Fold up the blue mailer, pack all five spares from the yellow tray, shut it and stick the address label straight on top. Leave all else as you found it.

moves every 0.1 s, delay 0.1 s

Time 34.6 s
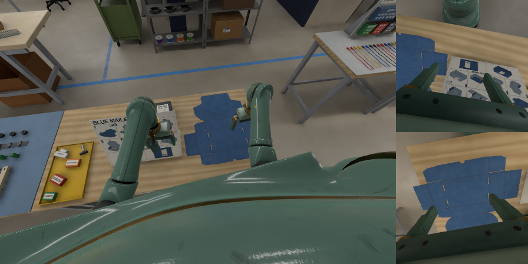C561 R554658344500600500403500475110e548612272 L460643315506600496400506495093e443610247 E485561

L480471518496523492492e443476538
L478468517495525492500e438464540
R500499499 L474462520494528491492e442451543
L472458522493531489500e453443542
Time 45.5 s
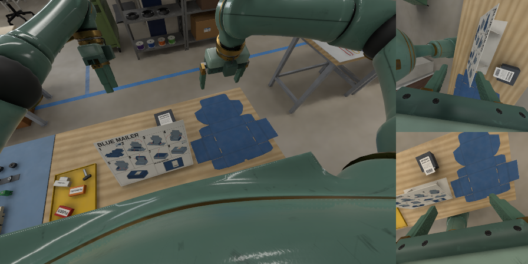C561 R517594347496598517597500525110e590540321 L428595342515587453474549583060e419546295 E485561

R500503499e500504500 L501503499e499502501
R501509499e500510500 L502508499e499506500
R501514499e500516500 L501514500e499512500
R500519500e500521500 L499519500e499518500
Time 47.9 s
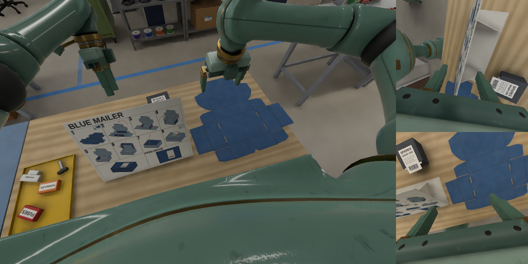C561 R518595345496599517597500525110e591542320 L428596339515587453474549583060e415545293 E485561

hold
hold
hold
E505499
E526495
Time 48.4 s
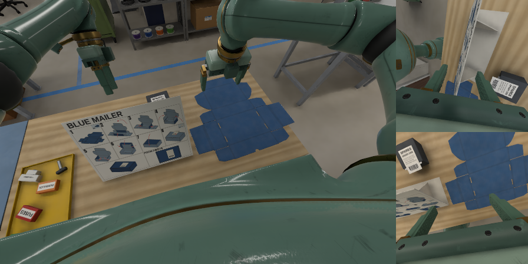C561 R518594345496598517597500525110e591542320 L428595339515587453474549583060e415544293 E485561

E558488
E590481
L500500499 E611477
E615476
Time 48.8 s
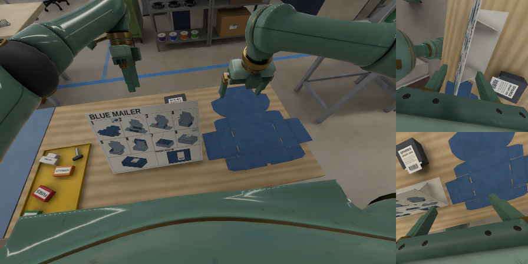C559 R540595338499599517600500505110e607542299 L451595351505587451491549587060e428545308 E497558

E601479
E570486
hold
hold
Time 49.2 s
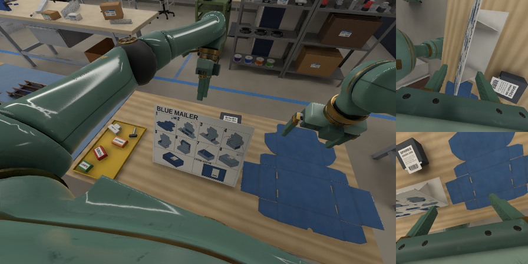C554 R579597312506599516594500465110e625544249 L503597359485587453527549583060e465546329 E521553

hold
hold
hold
hold
L500502499
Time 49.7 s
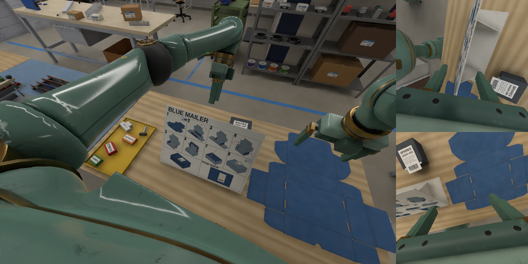C553 R586597304508599515590500457110e626544238 L514597358481587455534549580060e474547331 E526553

L501516496
L503529493
L502522495
R500499500
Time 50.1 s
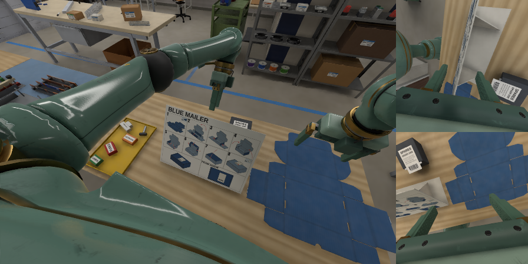C553 R586597304508599515590500457110e626544238 L515606356481587454534549580060e474551331 E526553

L500500499
hold
L499502498500500500490
L496515492
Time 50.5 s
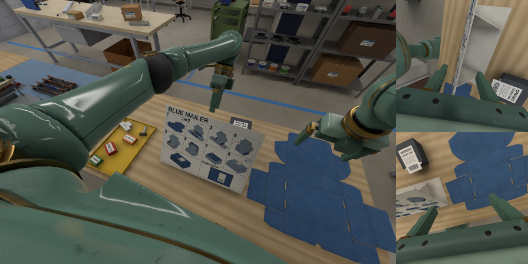C553 R586597304508599515590500457110e626544238 L515606356481587455534549580060e474552331 E526553

L494527486500500500485
L494526486
L495519489500500500490
L496516490
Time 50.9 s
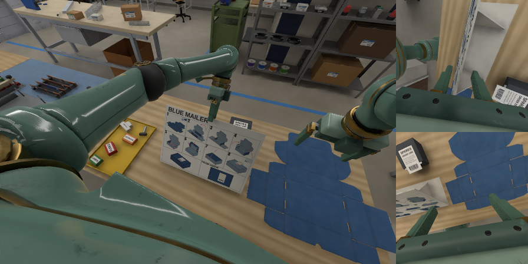C553 R586597304508599515590500457110e626544238 L513616351481587455534549580030e468558331 E526553

L496516491
L497510495
hold
hold
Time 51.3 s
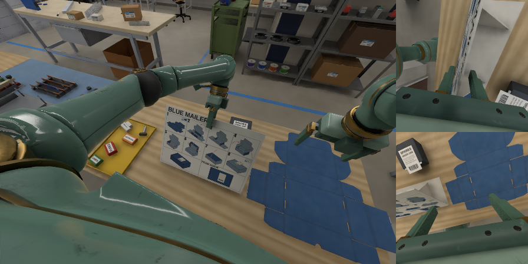C553 R586597304508599515590500457110e626544238 L511622348481587455533549580030e464563331 E526553

L501499499500500500470
hold
hold
hold
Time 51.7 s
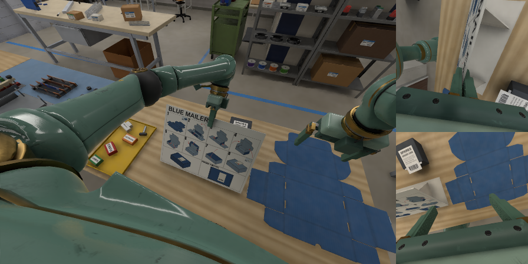C553 R586597304508599515590500457110e626544238 L512621348481587455533549580003e464562331 E526553

hold
hold
L500496500
L500492500
L499488500
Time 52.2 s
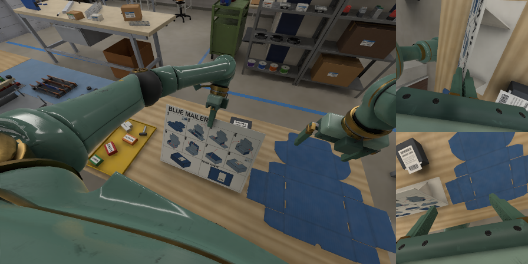C553 R586597304508599515590500457110e626544238 L512621348481587454533549580003e464562331 E526553

L499486499
L499490499
hold
hold
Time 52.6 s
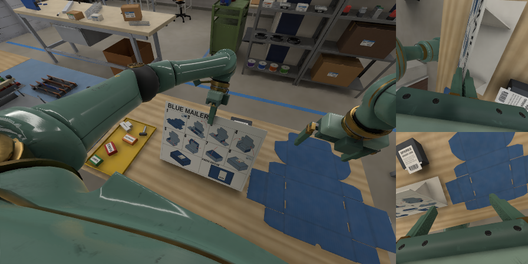C553 R586597304508599515590500457110e626544238 L512617348481587455534549581003e463560332 E526553

L500499500
hold
L500496499
L500486499
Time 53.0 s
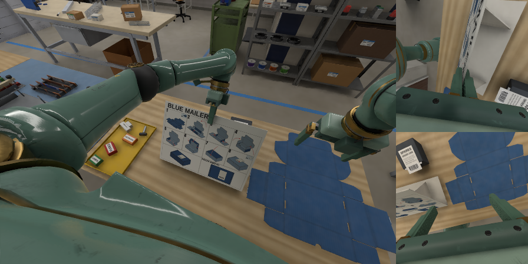C553 R586597304508599515590500457110e626544238 L511617348481587455534549581003e463560332 E526553

L500476500499500500500
L500471500
L498473502
L486483515
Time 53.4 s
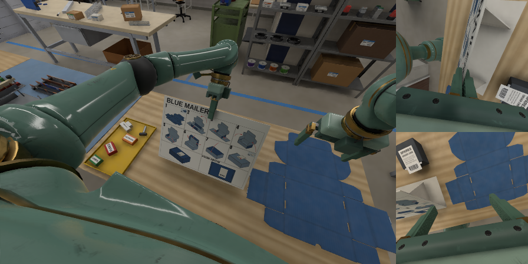C553 R586597304508599515590500457110e626544238 L512610348481587454534550580003e462554334 E526553

L474493529
L469499536
L468499536500498501500
L465499529500492501500
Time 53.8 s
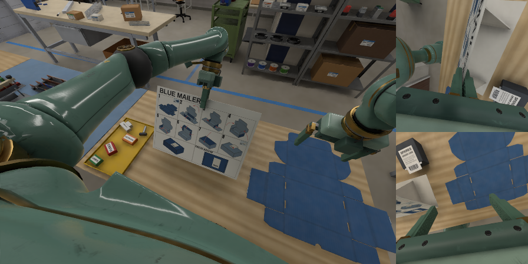C553 R586597304508599515590500457110e626544238 L504604357481587454534550580003e460551335 E526553

L462499523501486500500
L460499519500481500500
L461499516499477501500
L467499516502472502500
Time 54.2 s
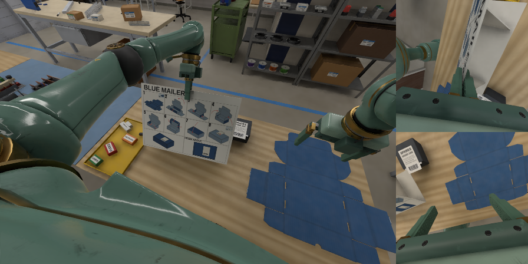C553 R586597304508599515590500457110e626544238 L486604370490586450519551584003e454550336 E526553

L472500514502473502500
L476499511499475500500
L479498510499475500500
L481498511499475501500
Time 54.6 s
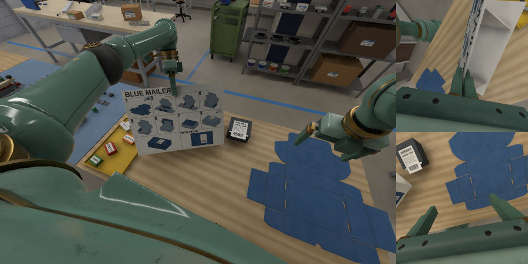C553 R586597304508599515590500457110e626544238 L474604377510587452482549585003e441550336 E526553

L482499512499475501500
L484499514499474500500
L485499515500474500500
L486499515500475500500
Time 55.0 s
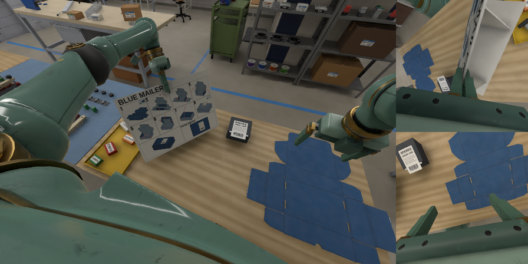C553 R586597304508599515590500457110e626544238 L466604383528587459450549571003e433550335 E526553

L486498515499475500500
L487498516499475500500
L487499518500474500500
L487499519500474500500
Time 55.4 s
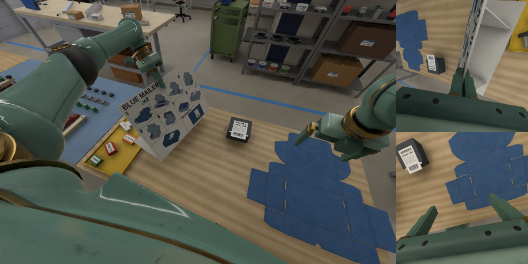C553 R586597304508599515590500457110e626544238 L460604390541587474426549546003e426550334 E526553

L488498518499477500500
L493498510499486499500
hold
L500499499500500500500
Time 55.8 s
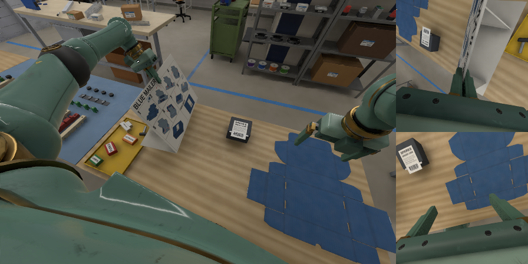C553 R586597304508599515590500457110e626544238 L455604398548587488415549519003e422550332 E526553

hold
L500498501500498499500
L495498509500489499500
L490499517500479499500
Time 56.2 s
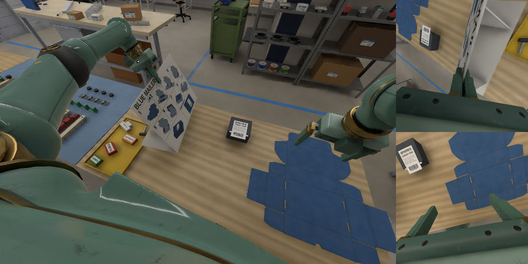C553 R586597304508599515590500457110e626544238 L455604398548587489415549518003e422550332 E526553

L488499520500475500500
L487498521500475500500
L488498522500474499500
L489498522500474499500
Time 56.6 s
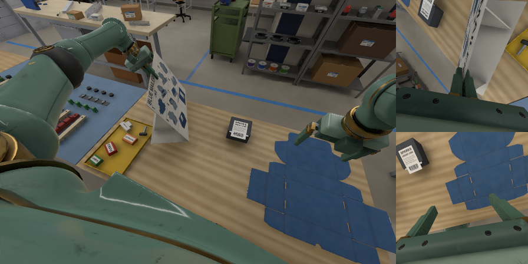C553 R586597304508599515590500457110e626544238 L450604407548587507414549488003e419550331 E526553

L489498521500474500500
L490498520500474499500
L491498519500475499500
L493498519500475499500
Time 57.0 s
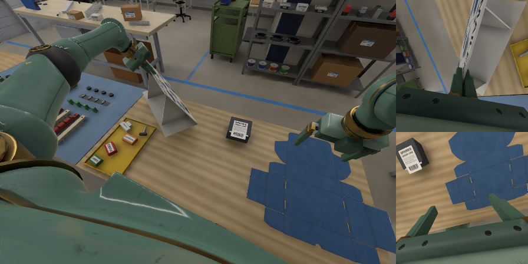C553 R586597304508599515590500457110e626544238 L445604417542587526426549454003e417549331 E526553

L496498518500474499500
L497498515500474499500
L499498509500475499500
L501500503500477499500
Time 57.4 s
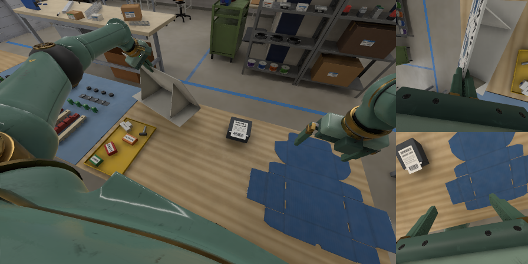C553 R586597304508599515590500457110e626544238 L443604425528587540450549429003e419548332 E526553

L501512500500486499500
L500525499
L500531499500500500500
L500530499
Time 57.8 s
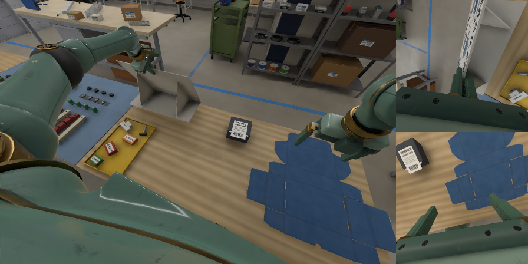C553 R586597304508599515590500457110e626544238 L443608427519587545468549419003e419550332 E526553

L500521499
L500511498
L500506498
L500505499501500500540
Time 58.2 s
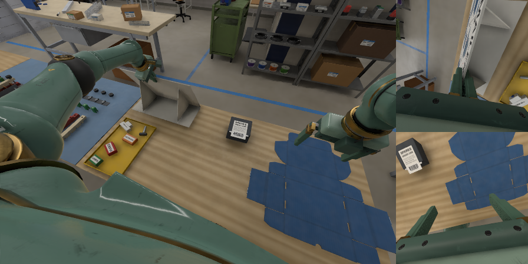C553 R586597304508599515590500457110e626544238 L443620426519587545467549419003e423555332 E526553

L499503499500500500540
L499501499499500500536
hold
hold
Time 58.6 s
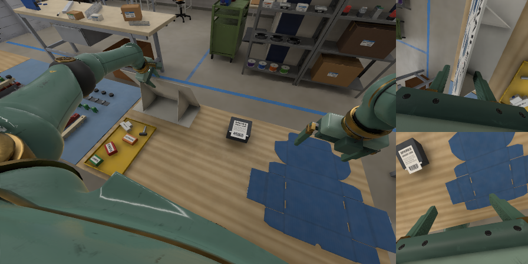C553 R586597304508599515590500457110e626544238 L443622426519587546467549419050e423556332 E526553

hold
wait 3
L500499500
hold
hold
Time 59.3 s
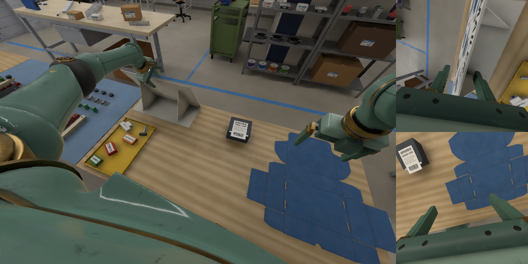C553 R586597304508599515590500457110e626544238 L443622426519587546467549419050e423556332 E526553

L497478488500502500510e471481493
L494457476499505500514
L499459467497517500500
R499499498 L512472464496534501504
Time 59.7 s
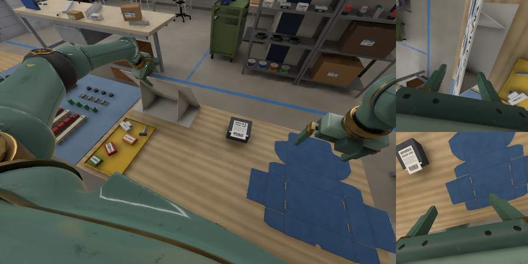C553 R586597304507599515590500457110e626544238 L442613422520587545465549420064e412549328 E526553

L520484466495543502500
L523492469495545502503
L523496471495546502500
L521497470495546503503
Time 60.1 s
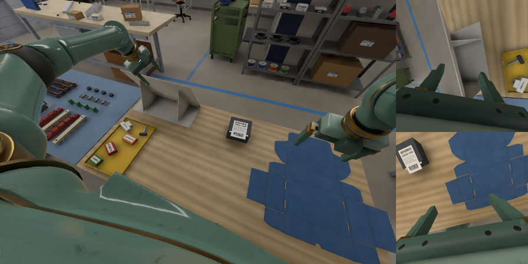C553 R586597304508599515590500457110e626544238 L449604408537590523425543450071e407547326 E526553

L520497470496546504500
L519497471497546505504e525496511
L519497472498546505500
L518497472499546505504
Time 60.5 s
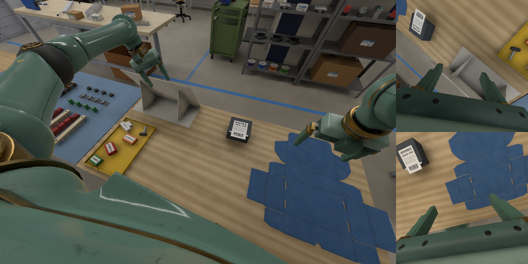C553 R586597304508599515590500457110e626544238 L458603395536593492407537508078e416547331 E526553

L516498472500545505500
L516497473501546505503
L516497475502546505500
L516497476502545504504
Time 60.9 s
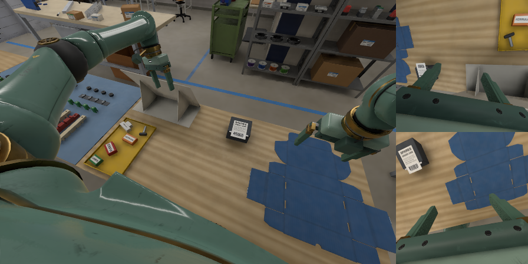C553 R586597304508599515590500457110e626544238 L465602384516595474431530566085e423546333 E526553

L516497477503545504500
L516497478504545503503
L517497478504545502500
L517497479504544501504
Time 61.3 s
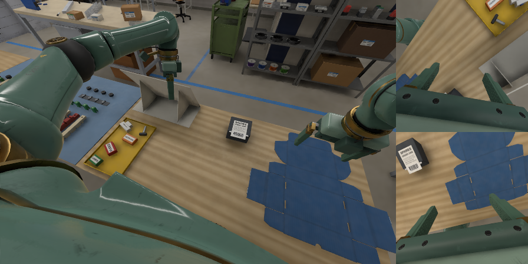C553 R586597304508599515590500457110e626544238 L472601374493597477488522597092e426547334 E526553

L518498480504544501500
L519498480504544500503
L519497480504544498500
L520497480504544497504
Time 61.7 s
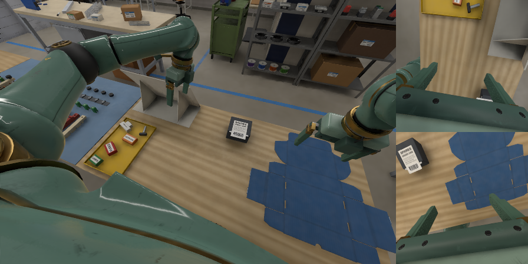C553 R586597304508599515590500457110e626544238 L479600366481598491545517588099e427549334 E526553

L520497480504544497500
L521498479503544496503
L522498479502544496500
L523497479502544495504
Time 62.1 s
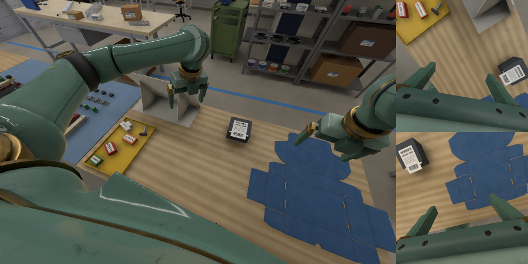C553 R586597304508599515590500457110e626544238 L489599356487599512594508533106e427554333 E526553

L523497478501544495500
L522497477500543495500
L516498483500531496500
L507499493500512498500
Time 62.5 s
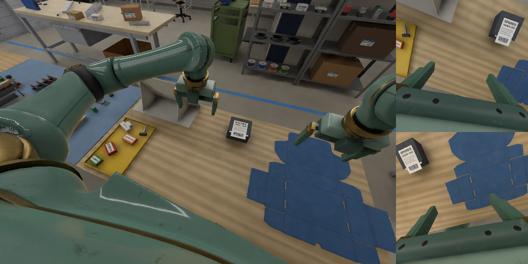C553 R586597304508599515590500457110e626544238 L500597347504598517594502466110e428561332 E526553

L501500499
hold
hold
L499500500500500500500
hold
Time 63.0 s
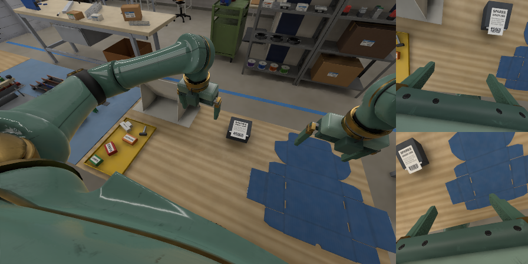C553 R586597304508599515590500457110e626544238 L501597345508598516590500456110e428563331 E526553

B499496500
L500499499 B497491501
B495485502
B493479503
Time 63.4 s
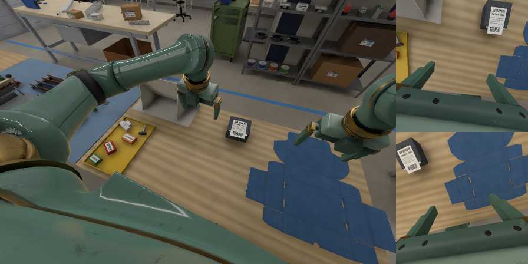C553 R586597304508599515590500457110e626544238 L501598345508598516590500456110e428563331 E526553

B491475503
B489470504
B488465504
B487462505
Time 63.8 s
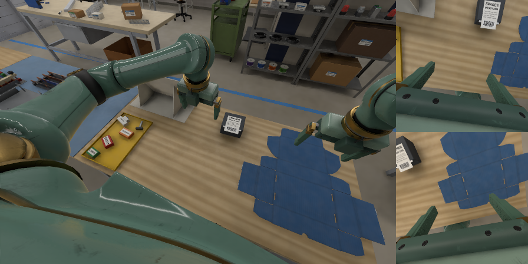C553 R586597304508599515590500457110e625544239 L501597345508598516590500456110e427563333 E526553

B486459505
B485456505
B485455506
B485454506
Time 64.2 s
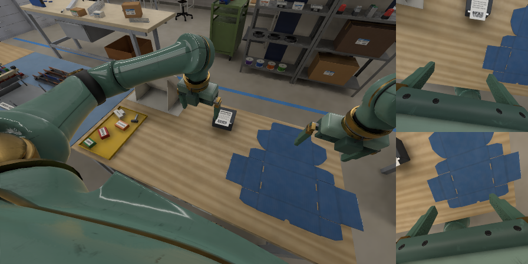C553 R586597304508599515590500457110e624544239 L501597345508598516590500456110e426563333 E526553

B484454506
B484455506
B485456506
B486459505
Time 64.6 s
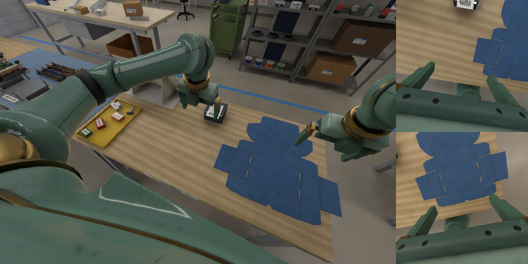C553 R586597304508599515590500457110e624544240 L501597345508598516590500456110e426563333 E526553

B487461505
B488464504
B489469504
B491474503
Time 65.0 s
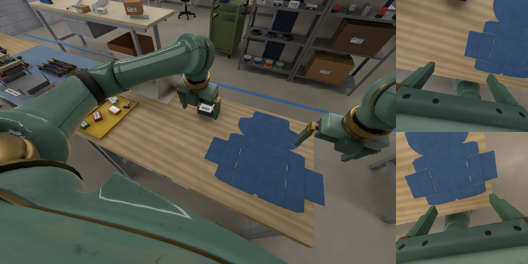C553 R586597304507599515590500457110e624544239 L501597345507598516590500456110e426563333 E526553

L498500501 B493479503
B495484502
B496490501
B498496501
